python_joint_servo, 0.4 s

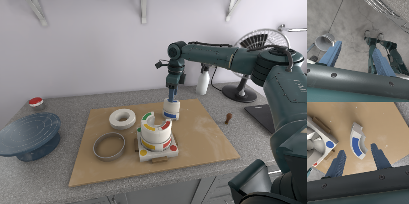R joints 99 55 -103 74 97 -86 -20, 532 -395 149, 0 1 -100, 62 -78 -1, 55. L joints 113 82 -86 119 -73 112 -140, 328 370 281, -1 0 -100, 0 -100 0, 69. Torso joints 484. Base. Camera 105 -44 517, 70 -40 -59, -50 -87 0
right.servo_j([1.731, 0.960, -1.802, 1.293, 1.697, -1.501, -0.354])
right.gripper.move(0.055)
left.servo_j([1.965, 1.436, -1.496, 2.079, -1.280, 1.954, -2.442])
left.gripper.move(0.069)
torso.move(0.484)
base.move(0.000, 0.000, 0.000)

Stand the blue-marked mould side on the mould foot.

right.servo_j([1.645, 0.951, -1.809, 1.289, 1.660, -1.414, -0.345])
